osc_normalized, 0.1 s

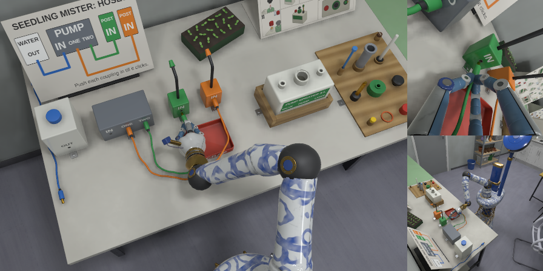R 652 -128 54, 81 -36 -46, -15 -89 44, 0, tips 0 -9 147, 3 2 145, -9 7 147. Base. Camera 175 170 1242, 32 -25 -91, -58 -81 2

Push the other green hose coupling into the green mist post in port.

[0.000, -0.003, -0.005, -0.004, -0.013, -0.024, 1.00, 0.000, 0.000, 0.000, 0.000, 0.000, 0.000, 0.000, 0.000, 0.000, 0.000, 0.000, 0.000]
